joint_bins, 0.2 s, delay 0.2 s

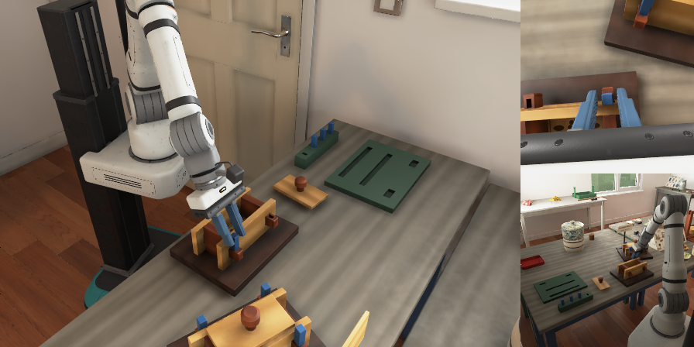R joints 46 19 116 28 26 -52, 469 -352 107, 40 -12 -91, -29 -96 -1, 26. Torso joints 409. Base. Camera 739 -938 723, -28 76 -58, 94 34 0

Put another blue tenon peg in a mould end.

125 113 134 119 135 141 71 128 128 128 128
